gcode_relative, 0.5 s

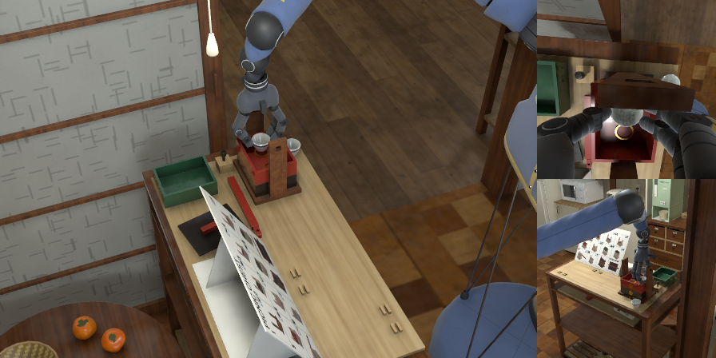R 807 -267 137, -4 -1 -100, -97 -26 4, 44, tips 0 -34 176, 15 32 178, -15 31 178. Base. Camera 951 1257 1478, -8 -71 -70, -99 12 -1

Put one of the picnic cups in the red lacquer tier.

G91 G1 X-0.5 Y-0.9 Z-10.9 A0.0 B0.0 C0.0 S29.0
